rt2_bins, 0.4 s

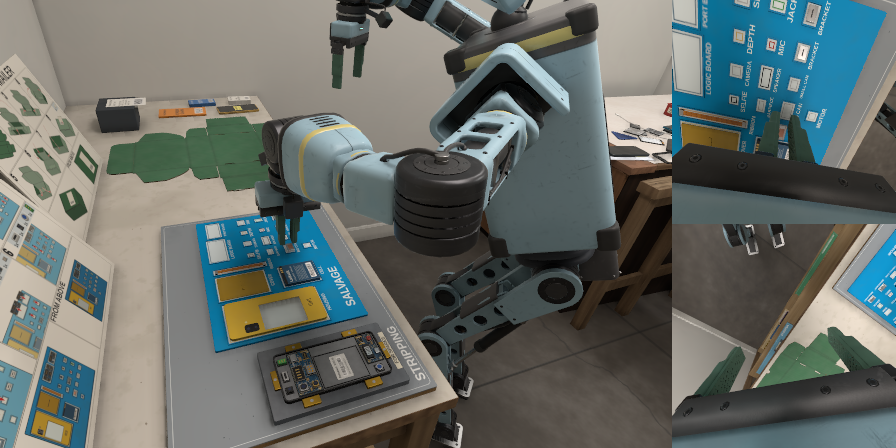R 425 77 271, 0 0 -100, 0 100 0, 110. L 383 433 49, 6 -5 -100, -71 -71 0, 13. Base. Camera 50 990 518, 32 -77 -56, -91 -42 5

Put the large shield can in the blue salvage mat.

0 128 128 128 128 128 128 0 136 114 120 127 130 128 230 128 128 128
